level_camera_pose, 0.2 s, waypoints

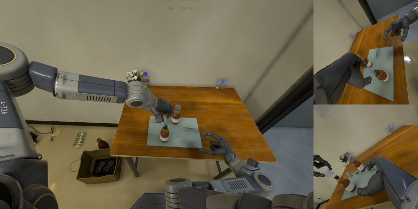R 227 564 267, -89 26 37, 39 0 92, 70, tips 15 4 125, 24 89 125, 6 89 125, -10 41 66, -21 39 60. L 33 482 347, 0 100 0, -84 0 -55, 16, tips 15 -26 124, 16 -69 125, 6 -45 63, -10 -41 57, -22 -41 51. Base. Camera 692, 0 74 67, 100 0 0
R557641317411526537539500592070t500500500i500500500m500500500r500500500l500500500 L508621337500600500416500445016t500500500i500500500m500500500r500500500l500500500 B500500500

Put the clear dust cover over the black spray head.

Ri500499500m500499500 L511623336500600500416500445001t501491498i501509498r500498499l500499499
